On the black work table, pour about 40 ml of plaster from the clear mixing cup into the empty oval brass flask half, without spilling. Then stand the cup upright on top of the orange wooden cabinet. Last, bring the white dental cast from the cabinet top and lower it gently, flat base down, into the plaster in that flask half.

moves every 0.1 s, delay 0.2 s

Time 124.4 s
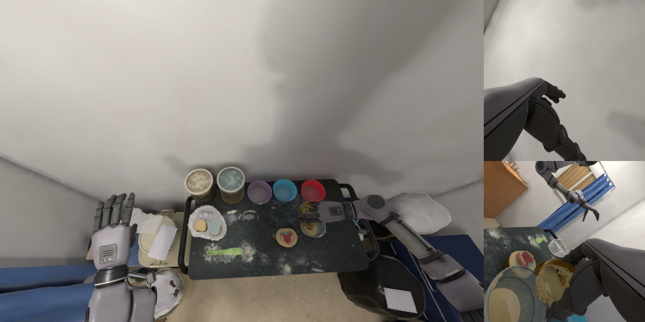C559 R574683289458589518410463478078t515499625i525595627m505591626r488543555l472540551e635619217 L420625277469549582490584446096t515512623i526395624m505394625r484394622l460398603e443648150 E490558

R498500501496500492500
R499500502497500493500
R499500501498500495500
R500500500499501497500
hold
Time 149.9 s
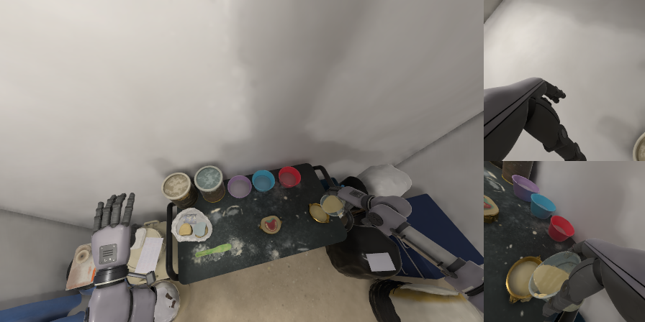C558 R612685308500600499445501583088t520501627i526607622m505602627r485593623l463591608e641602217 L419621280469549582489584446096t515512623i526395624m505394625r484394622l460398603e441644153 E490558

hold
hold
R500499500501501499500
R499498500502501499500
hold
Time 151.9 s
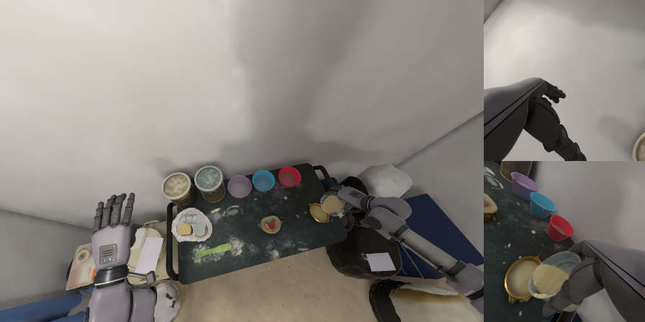C558 R611684308503600502445500584088t520501627i526607622m505602627r485593623l463591608e641602216 L419621280469549582489584446096t515512623i526395624m505394625r484394622l460398603e441644153 E490558

hold
hold
hold
hold
R500499500500500499500
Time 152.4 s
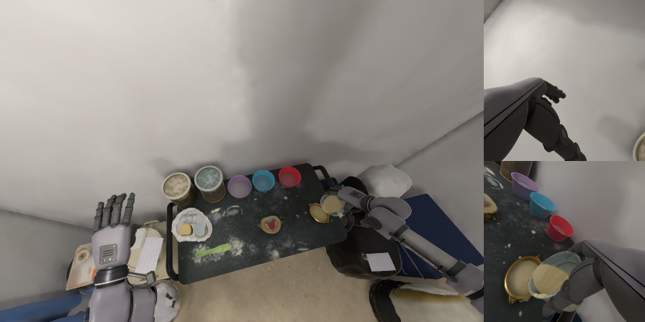C558 R611684308503600502445500584088t520501627i526607622m505602627r485593623l463591608e641602216 L419621280469549582489584446096t515512623i526395624m505394625r484394622l460398603e441644153 E490558

R499499500501499498500
hold
hold
hold
hold
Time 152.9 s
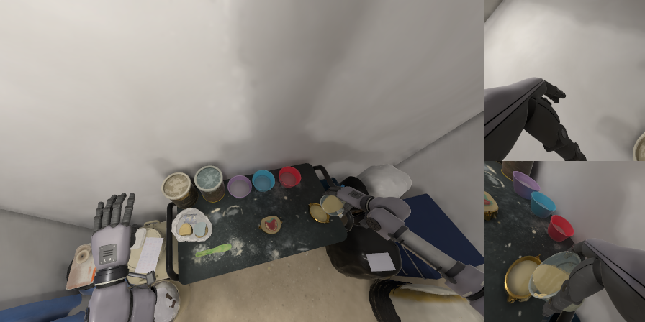C558 R611684308504600503445500583088t520501627i526607622m505602627r485593623l463591608e641602215 L419621280469549582489584446096t515512623i526395624m505394625r484394622l460398603e441644153 E490558

hold
hold
hold
hold
hold
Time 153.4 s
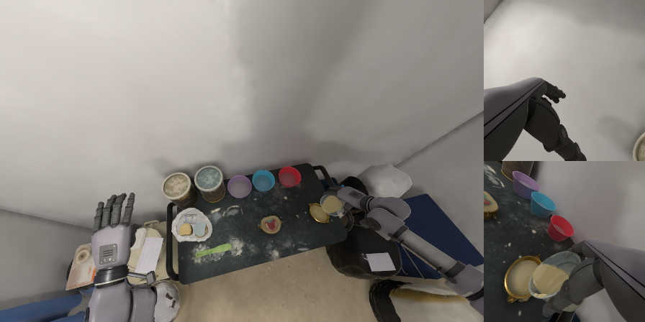C558 R611684308504600503445500583088t520501627i526607622m505602627r485593623l463591608e641602215 L419621280469549582489584446096t515512623i526395624m505394625r484394622l460398603e441644153 E490558

R500499499500501500500
R500499499501501499500
hold
hold
hold
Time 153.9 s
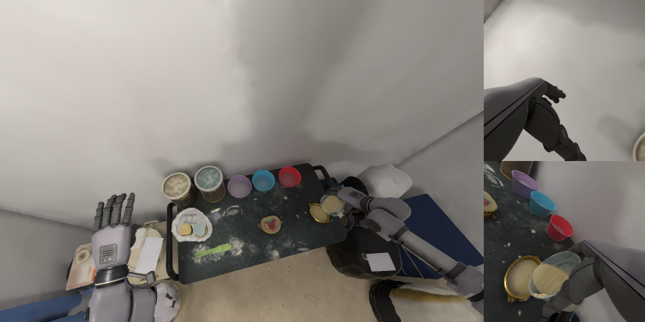C558 R611684308505600503445500584088t520501627i526607622m505602627r485593623l463591608e641602215 L419621280469549582489584446096t515512623i526395624m505394625r484394622l460398603e441644153 E490558

R500499500
hold
hold
hold
hold
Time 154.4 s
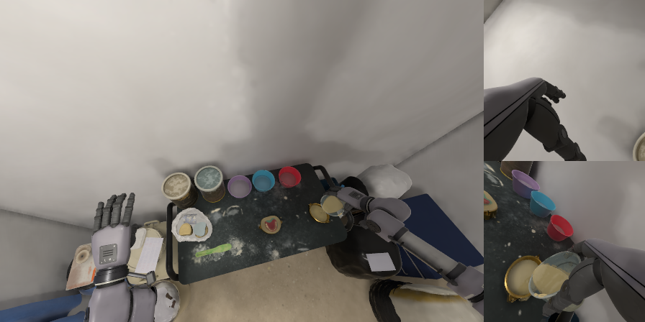C558 R611684308505600503445500584088t520501627i526607622m505602627r485593623l463591608e641601215 L419621280469549582489584446096t515512623i526395624m505394625r484394622l460398603e441644153 E490558

hold
hold
R500500501500500501500
R501501502498500503500
R503502503496500505500
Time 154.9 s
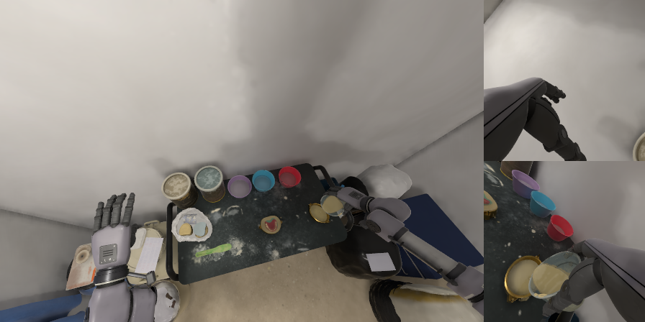C558 R611684308505600503445500584088t520501627i526607622m505602627r485593623l463591608e641601215 L419621280469549582489584446096t515512623i526395624m505394625r484394622l460398603e441644153 E490558

R505504503494500508500
R506505504493500510500
R505503504493500512500
R505499504493500513500
R505497504493500512500
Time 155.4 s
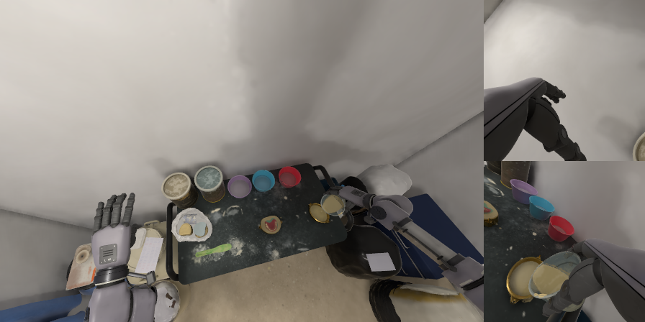C558 R613686309490599493445500584088t520501627i526607622m505602627r485593623l463591608e640605219 L419621280469549582489584446096t515512623i526395624m505394625r484394622l460398603e441644153 E490558

R504497503493500510500
R502498502494500508500
R502498501496500505500
hold
hold
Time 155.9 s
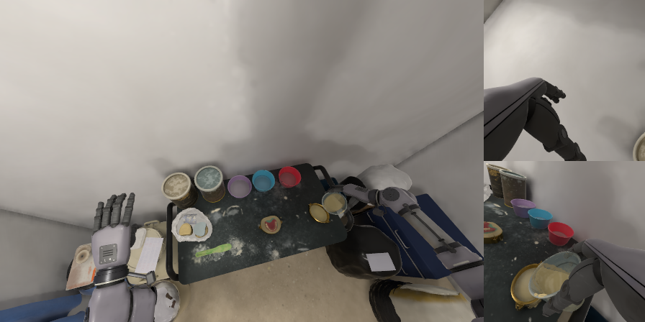C558 R614685310474595483445500584088t520501627i526607622m505602627r485593623l463591608e637609224 L419621280469549582489584446096t515512623i526395624m505394625r484394622l460398603e441644153 E490558

hold
hold
hold
hold
hold
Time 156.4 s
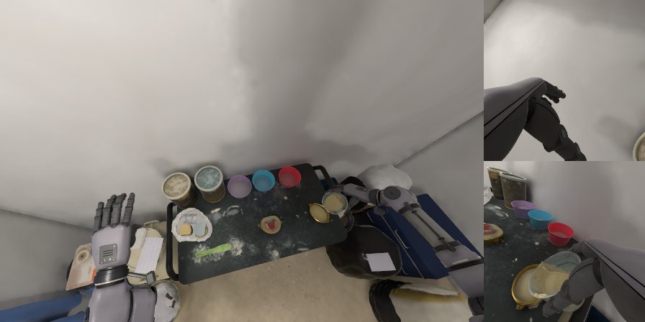C558 R614685310473595482445500584088t520501627i526607622m505602627r485593623l463591608e637609225 L419621280469549582489584446096t515512623i526395624m505394625r484394622l460398603e441644153 E490558

hold
hold
hold
hold
R501498501499500503500
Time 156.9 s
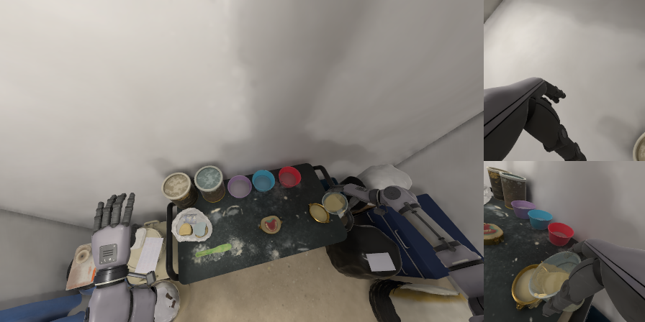C558 R614685310473595482445500584088t520501627i526607622m505602627r485593623l463591608e637609224 L419621280469549582489584446096t515512623i526395624m505394625r484394622l460398603e441644153 E490558

R502495501497500506500
R502491502495500509500
R503489502493500511500
R502487502491500513500
R500486501490500515500
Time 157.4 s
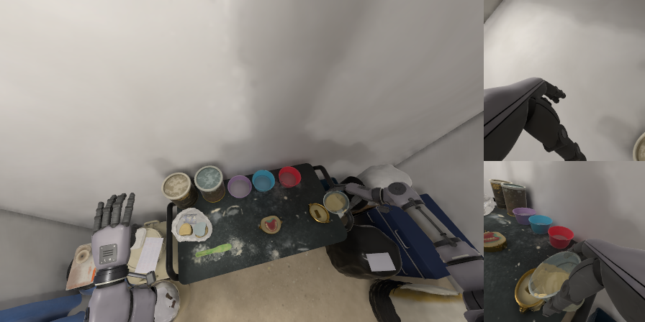C558 R614682310463590476445500584088t520501627i526607622m505601627r485593623l463591608e636610228 L419621280469549582489584446096t515512623i526395624m505394625r484394622l460398603e441644153 E490558

R492487497490501516500
R482490491491502515500
R470493484491503515500
R461495479492504514500
R456496477492505514500
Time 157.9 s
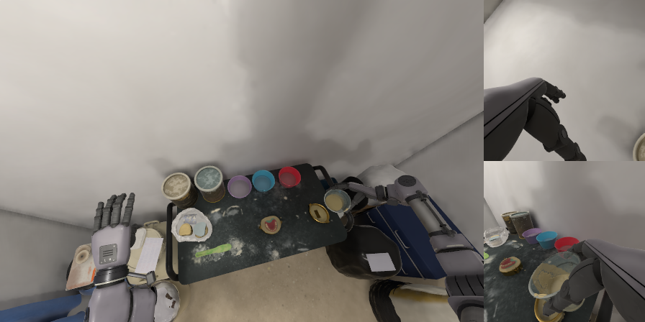C558 R607676306440572464448499585088t520501627i526607622m505601627r485593623l463591608e633613231 L419621280469549582489584446096t515512623i526395624m505394625r484394622l460398603e441644153 E490558

R455497477492505513500
R459497479493504512500
R465497482495503510500
R473498486496503508500
R482499491497502506500
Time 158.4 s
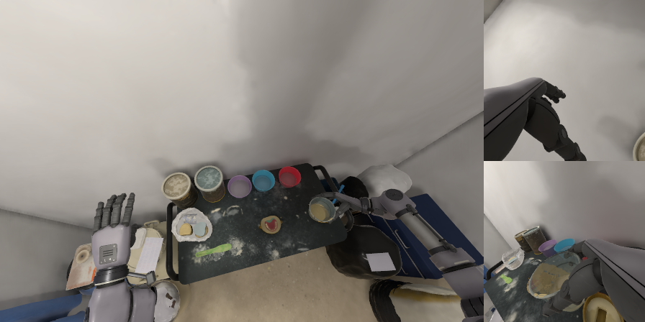C558 R585673295424552461454500589088t520501627i526607622m505602627r485593623l463591608e636612222 L419621280469549582489584446096t515512623i526395624m505394625r484394622l460398603e441644153 E490558

R491499495
R497500499
hold
hold
hold
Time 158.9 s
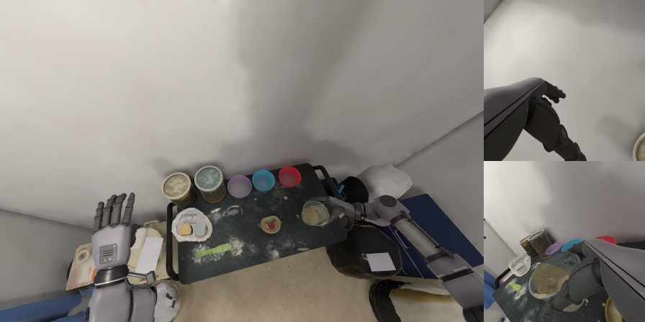C558 R580673293421547461456500590088t520501627i526607622m505601627r485593623l463591608e635613220 L419621280469549582489584446096t515512623i526395624m505394625r484394622l460398603e441644153 E490558

hold
hold
hold
hold
hold
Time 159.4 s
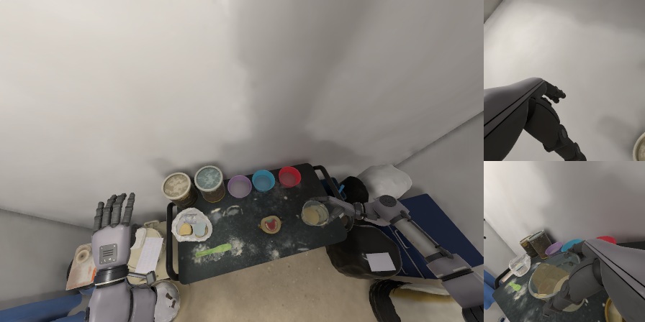C558 R580673293421547461456500590088t520501627i526607622m505601627r485593623l463591608e635613220 L419621280469549582489584446096t515512623i526395624m505394625r484394622l460398603e441644153 E490558

hold
hold
hold
hold
hold
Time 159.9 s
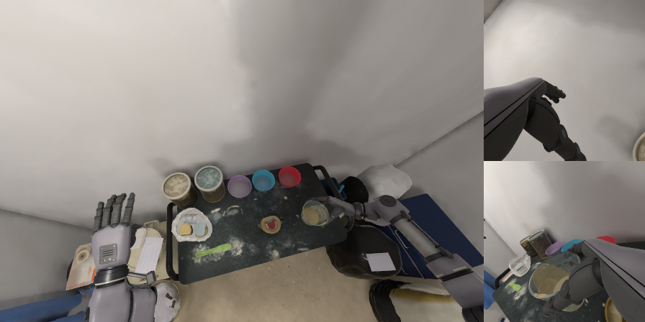C558 R580673293421547461456500590088t520501627i526607622m505601627r485593623l463591608e635613220 L419621280469549582489584446096t515512623i526395624m505394625r484394622l460398603e441644153 E490558

hold
hold
hold
hold
B502500509
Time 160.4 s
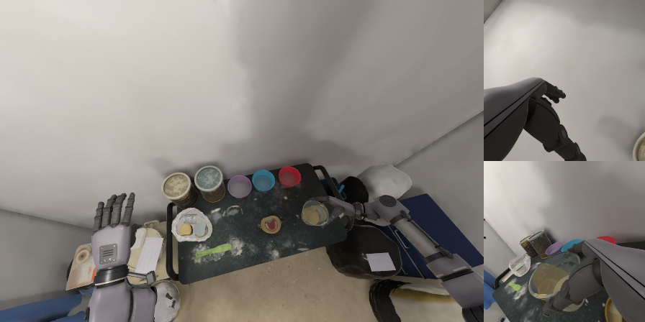C558 R580673293421547461456500590088t520501627i526607622m505601627r485593623l463591608e635613220 L419621280469549582489584446096t515512623i526395624m505394625r484394622l460398603e441644153 E490558

B506500524
R500499501 B510500539
B511500544
B509500536
B504500518
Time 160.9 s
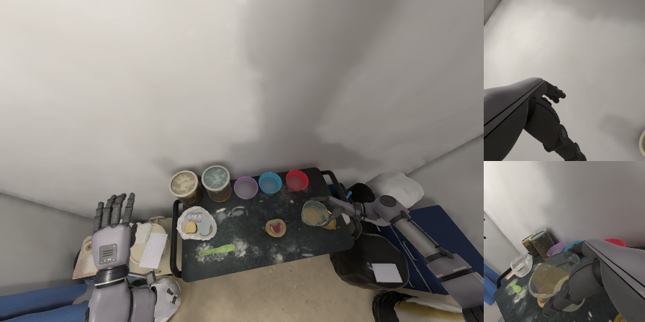C558 R575674294422547459453500588088t520501627i526607622m505602627r485593623l463591608e633614223 L415622278467548581491584446096t515512623i526395624m505394625r484394622l460398603e440645151 E490558

hold
hold
hold
hold
hold
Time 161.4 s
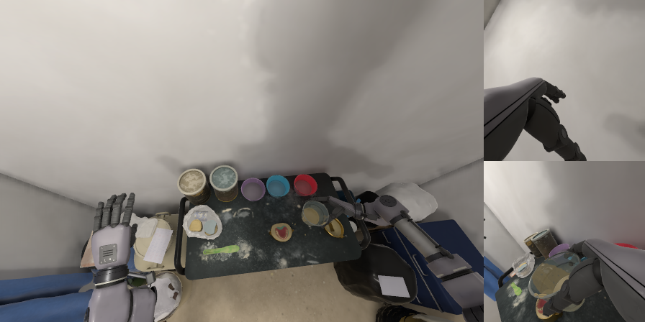C558 R582670297421547461456500590088t520501627i526607622m505601627r485593623l463591608e637610225 L421618285469549582489584446096t515512623i526395624m505394625r484394622l460398603e443641157 E490558

hold
hold
hold
hold
hold
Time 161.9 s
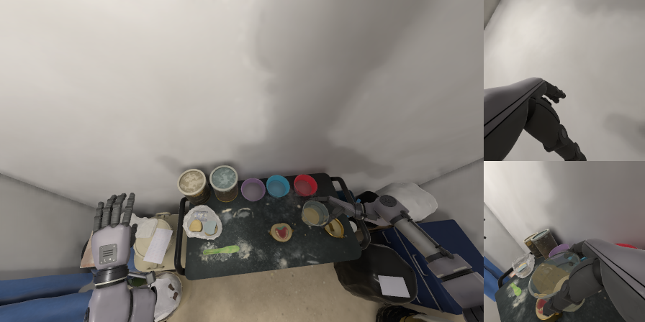C558 R582670297421547461455500590088t520501627i526607622m505601627r485593623l463591608e637610225 L421618285469549582490584446096t515512623i526395624m505394625r484394622l460398603e443641157 E490558

hold
hold
R500507500
R500515500
R500525500
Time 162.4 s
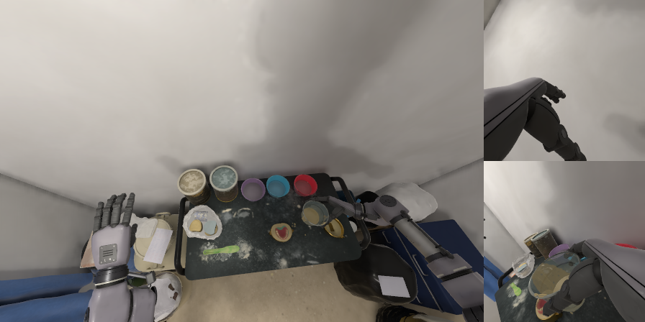C558 R582671297421547461455500590088t520501627i526607622m505601627r485593623l463591608e637611225 L421618285469549582490584446096t515512623i526395624m505394625r484394622l460398603e443641157 E490558

R500531501
R499534500
R499533500
R499526500
R500517501
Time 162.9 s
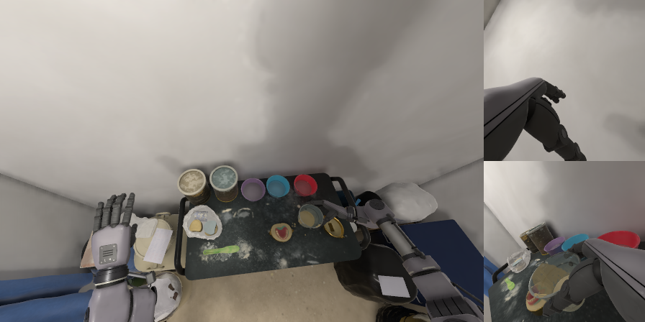C558 R582686297421547461456500590088t520501627i526607622m505601627r485593623l463591608e626624226 L421618285469549582490584446096t515512623i526395624m505394625r484394622l460398603e443641157 E490558

R501508501
hold
hold
hold
hold
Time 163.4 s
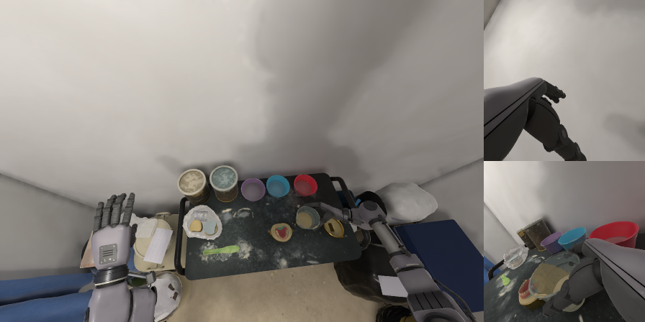C558 R582691297421547461455500590088t520501627i526607622m505601627r485593623l463591608e623628227 L421618285469549582490584446096t515512623i526395624m505394625r484394622l460398603e443641157 E490558

R500501500
R500503500
R499505500
R499506500
R500506500
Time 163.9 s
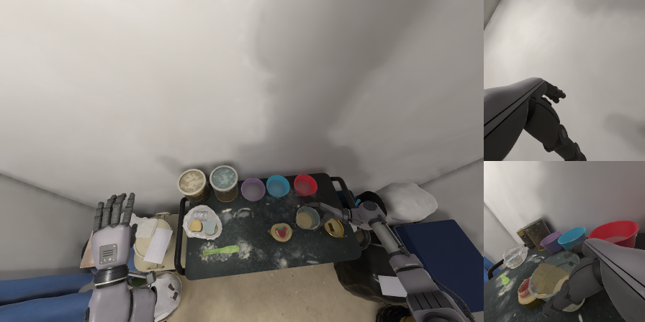C558 R582692297421547461456500590088t520501627i526607622m505601627r485593623l463591608e622628228 L421618285469549582490584446096t515512623i526395624m505394625r484394622l460398603e443641157 E490558

R500506500
R501506500
R500500500
hold
hold
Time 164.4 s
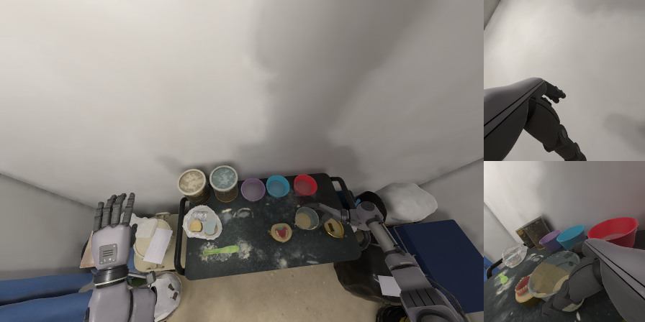C558 R582694297421547461455499590087t521502627i526607622m505601627r485593623l463591608e620630228 L421618285469549582490584446096t515512623i526395624m505394625r484394622l460398603e443641157 E490558

hold
hold
R501499500
hold
hold
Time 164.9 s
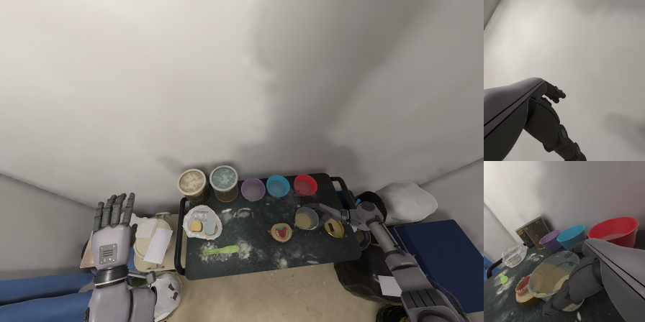C558 R582694297421547461456500590087t520502627i526607622m505601627r485593623l463591608e621629228 L421618285469549582490584446096t515512623i526395624m505394625r484394622l460398603e443641157 E490558

hold
hold
Rt500509501i500497501m500497500r500497500
Rt500501500i500499500m500499500r500499500l500501500
Rt500499500i500501500m500501500r500501500
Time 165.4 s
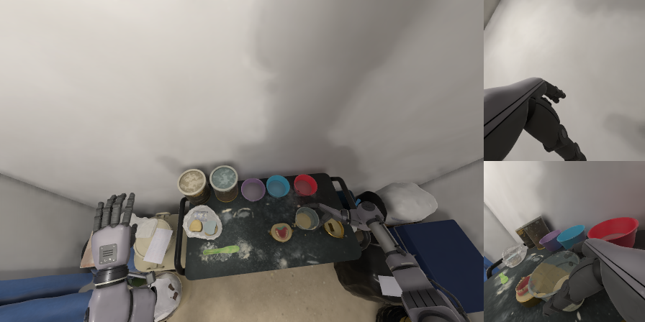C558 R582694297421547461455500590087t520502627i526607622m505601627r485593623l463591608e621629228 L421618285469549582490584446096t515512623i526395624m505394625r484394622l460398603e443641157 E490558

hold
Rt501500500i500502499m500502499r500501500l500501500
Rt501500500i500501499m500502499r500501500l500502499
Rt500497499i501504496m500504497r500504500l499504499
Rt498484493i501510494m500509495r499511499l498507497
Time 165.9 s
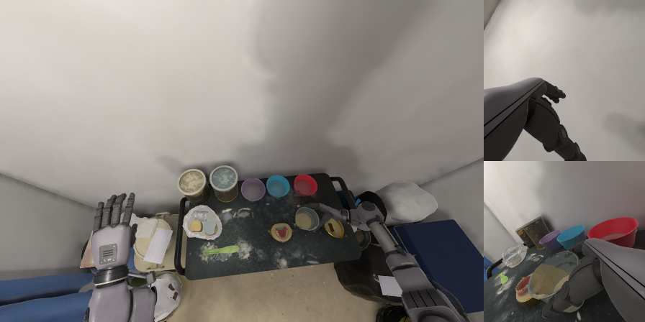C558 R582694297421547461455500590092t520499626i526609621m505603626r485594623l462592608e621629228 L421618285469549582490584446096t515512623i526395624m505394625r484394622l460398603e443641157 E490558

Rt496474489i502514492m500512494r498519495l498510495
Rt496479491m500511494r499514495l497511493
Rt497490495i501505497r499513493l497512492
Rt498496498i500501500m500503498
Ri500498501l498508494
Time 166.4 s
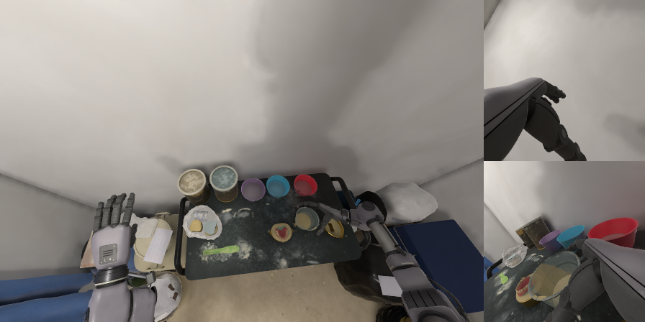C558 R582694297421547461455500590096t517478618i528623613m505617619r483613618l460603603e621629228 L421618285469549582490584446096t515512623i526395624m505394625r484394622l460398603e443641157 E490558

Ri500497502r500502499
Ri500497502
Ri500497502l499503498
Ri500497502
Rl499503497
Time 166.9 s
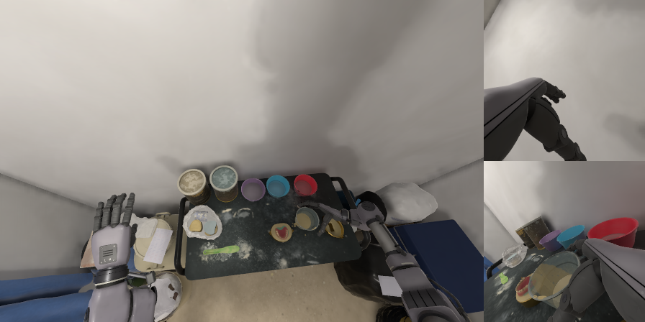C558 R582694297421547461455500590096t515476617i528620615m505618618r483618615l459608599e621629228 L421618285469549582490584446096t515512623i526395624m505394625r484394622l460398603e443641157 E490558

R503499502l499503497
R510494505
R518486509l499502498
R526475513
R530466514500499499500
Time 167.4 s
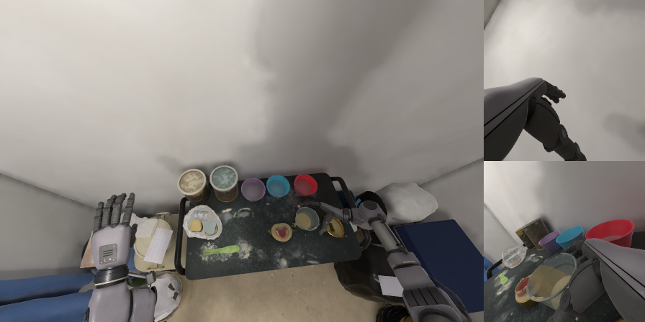C558 R586691299421547461456500590096t515476617i527617617m505618618r483618615l459610598e622627230 L421618285469549582490584446096t515512623i526395624m505394625r484394622l460398603e443641157 E490558

R532459514501496498500
R527460511503491496500
R517470505505487494500l499502498
R508482499506484492500
R503488496506483492500
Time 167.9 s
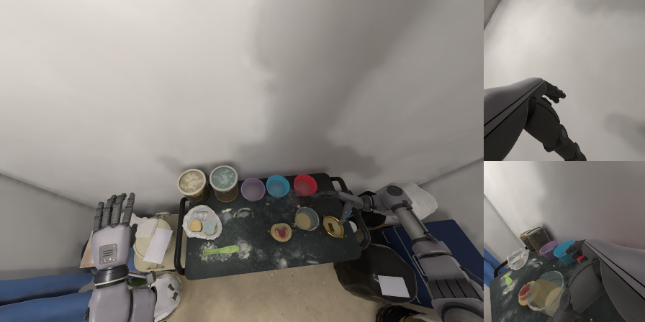C558 R599673305429554455446499584096t515476617i527617617m505618618r483618615l459609599e631616236 L421618285469549582490584446096t515512623i526395624m505394625r484394622l460398603e443641157 E490558

R503488496507482492500
R503489496508483492500
R503492495508483492500
R503495495508483493500
R503496496509483494500
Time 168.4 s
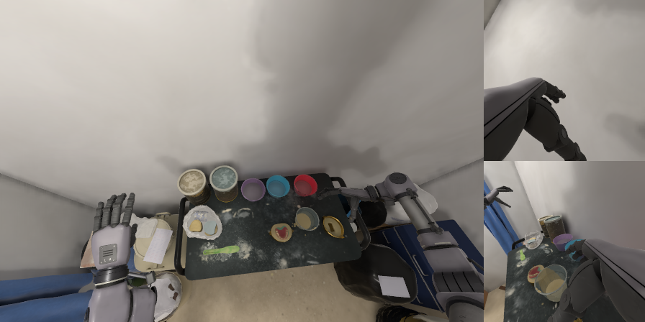C558 R602668302453569445423499564096t515476617i527617617m505618618r483618615l459608599e632613239 L421618285469549582490584446096t515512623i526395624m505394625r484394622l460398603e443641157 E490558

R503498495509483495500
R503499494509483495500
R502499494510483496500
R503499495510483496500
R504499494510483496500
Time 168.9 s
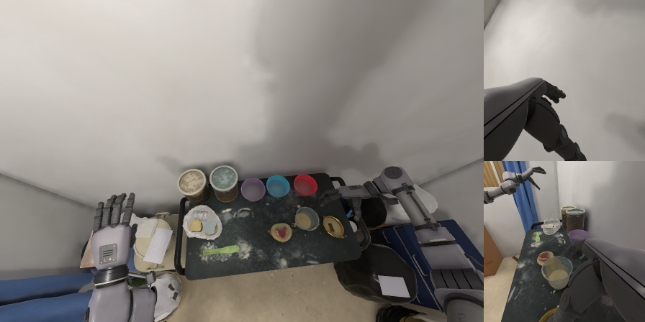C558 R605668300477582447407499537096t515476617i527617617m505618618r483618615l459608599e632613240 L421618285469549582490584446096t515512623i526395624m505394625r484394622l460398603e443641157 E490558

R503499494510483497500
R504499493511483499500
R504499493511483499500
R504499494511483499500
R504501494511483500500
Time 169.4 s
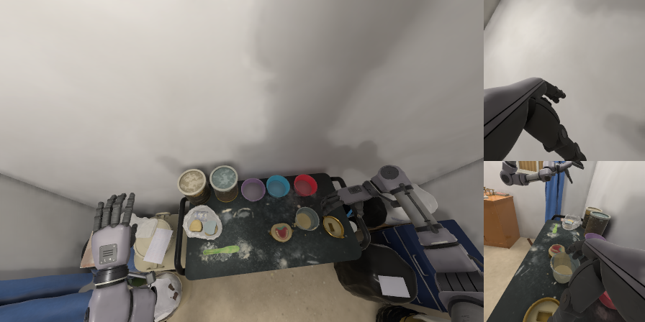C558 R608668297496591460400499507096t515476617i527617617m505618618r483618615l459608599e634612239 L421618285469549582490584446096t515512623i526395624m505394625r484394622l460398603e443641157 E490558

R505503493510483501500
R505506493510483501500
R505510493510483502500
R505514493511483503500
R506516493511483504500
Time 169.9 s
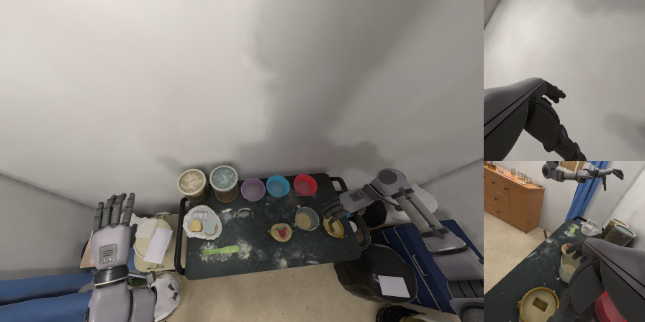C558 R610670294504597478403499476096t515476617i527617617m505618618r483618615l459608599e636609236 L421618285469549582490584446096t515512623i526395624m505394625r484394622l460398603e443641157 E490558

R505516493510484504500
R505516494509485504500
R504514495508487503500
R503510496506490502500
R502506498504493501500
